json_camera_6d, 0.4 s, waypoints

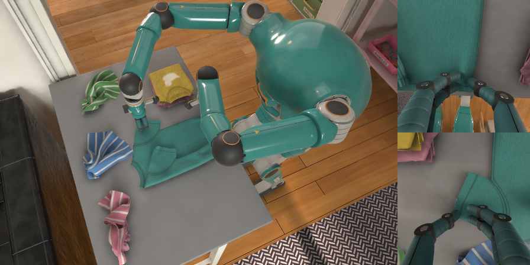R -222 -38 1195, -2 49 87, 40 80 -44, 11, tips 0 -15 146, 12 13 146, -12 14 146. L 24 -63 1215, -1 50 87, -41 -79 45, 12, tips 0 15 145, 12 -14 146, -12 -14 146. Base. Camera 1740, 2 -50 -87
{"right": {"position": [-0.222, -0.038, 1.195], "rotation": [0.915, -0.341, 0.216, 0.403, 0.802, -0.440], "gripper": 0.011, "thumb": [0.000, -0.015, 0.146], "index": [0.012, 0.013, 0.146], "middle": [-0.012, 0.014, 0.146]}, "left": {"position": [0.024, -0.063, 1.215], "rotation": [-0.913, 0.346, -0.216, -0.407, -0.794, 0.452], "gripper": 0.012, "thumb": [0.000, 0.015, 0.145], "index": [0.012, -0.014, 0.146], "middle": [-0.012, -0.014, 0.146]}, "base": [0.000, 0.000, 0.000]}

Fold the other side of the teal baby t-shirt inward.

{"right": {"position": [-0.219, -0.031, 1.193], "rotation": [0.916, -0.341, 0.213, 0.402, 0.805, -0.436], "gripper": 0.000, "thumb": [0.000, -0.007, 0.146], "index": [0.012, 0.007, 0.146], "middle": [-0.012, 0.007, 0.146]}, "left": {"position": [0.027, -0.057, 1.212], "rotation": [-0.913, 0.347, -0.215, -0.408, -0.794, 0.451], "gripper": 0.000, "thumb": [0.000, 0.009, 0.145], "index": [0.012, -0.007, 0.146], "middle": [-0.012, -0.007, 0.146]}, "base": [0.000, 0.000, 0.000]}
